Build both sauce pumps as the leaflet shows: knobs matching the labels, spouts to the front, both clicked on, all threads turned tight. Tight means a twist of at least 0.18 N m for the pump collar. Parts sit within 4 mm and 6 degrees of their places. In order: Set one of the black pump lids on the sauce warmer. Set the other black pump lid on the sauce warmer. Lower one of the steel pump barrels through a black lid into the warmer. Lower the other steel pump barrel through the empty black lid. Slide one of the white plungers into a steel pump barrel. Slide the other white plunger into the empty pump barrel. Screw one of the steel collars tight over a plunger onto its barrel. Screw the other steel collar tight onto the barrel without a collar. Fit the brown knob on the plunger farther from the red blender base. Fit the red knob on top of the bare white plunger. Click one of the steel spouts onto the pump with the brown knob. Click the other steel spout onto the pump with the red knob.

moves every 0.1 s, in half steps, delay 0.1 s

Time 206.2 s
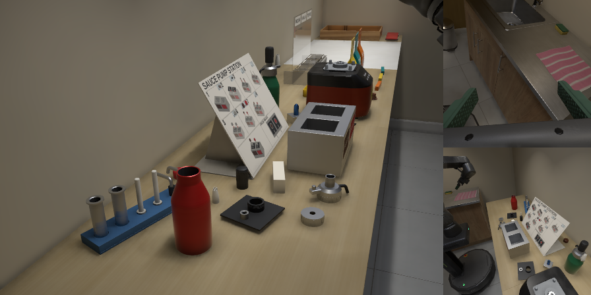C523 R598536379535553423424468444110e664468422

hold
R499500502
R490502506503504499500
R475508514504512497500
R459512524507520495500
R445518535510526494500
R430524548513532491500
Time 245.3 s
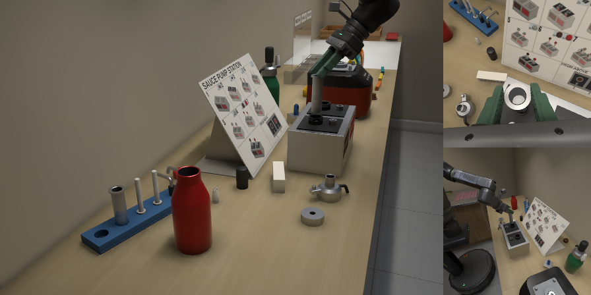C523 R560568523433574493489500599036e636476455

R502518501501500503500
R500526500
R501528498
R502544496
R502558496
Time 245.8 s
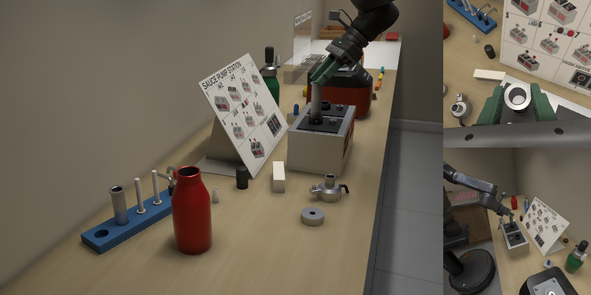C523 R560576523432573493489499599036e633478459

R501568498
R501570498
R501560498
R501546498
R502532496
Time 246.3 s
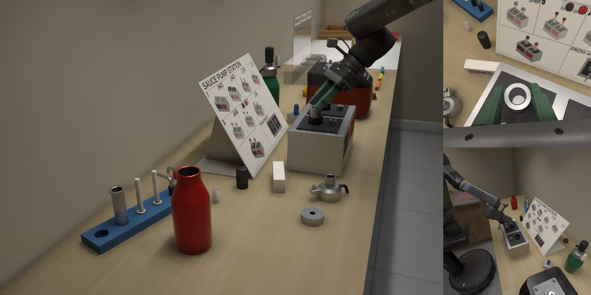C523 R560592524432573493489500599036e629482466

R502522496
R502510496
hold
hold
R502502496501500498512
hold
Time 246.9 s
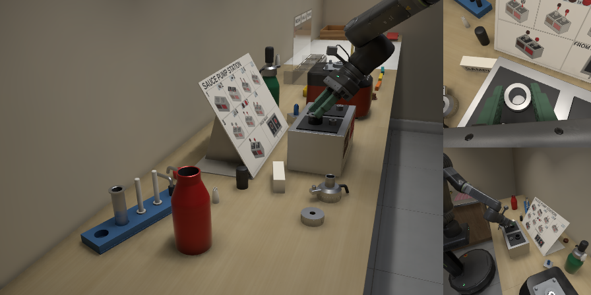C523 R560596523432573493490500599036e627484469

hold
R502500496500500500500
hold
hold
R501498498
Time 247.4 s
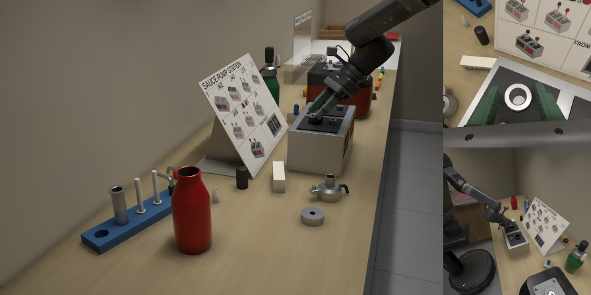C523 R560596523432573493490500599048e627484469

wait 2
R507482499
R511466496
R496460485
R474466471
R443476456500498500500
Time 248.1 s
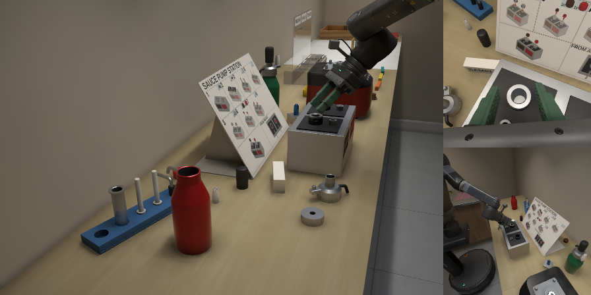C523 R560590522432573493490500599048e629481464

R420490445
R410498438500498500500
R409500437
R409498437500498500500
R408498439
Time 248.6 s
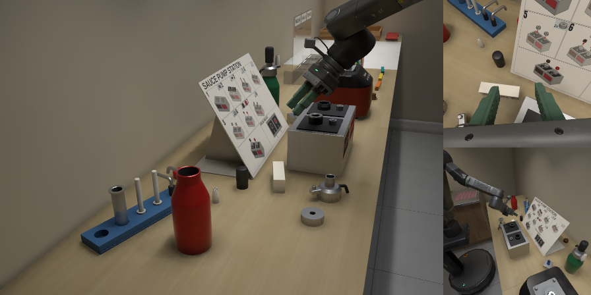C523 R540588509433574492488500599048e622481458

R409498440
R410500438500498500500
R410498438
R409498440
R410498438
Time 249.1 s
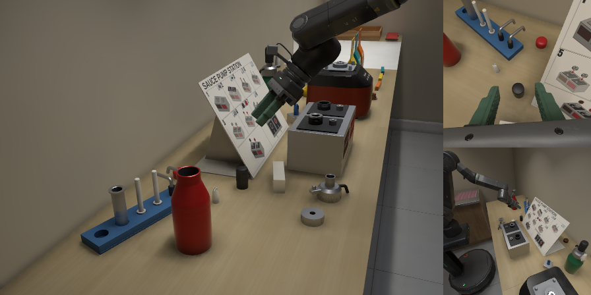C523 R516588493433574491487500599048e610484451

R410500438500498500500
R409498440
R411498440501498503500
R411500440501498503500
R409500440500498500500
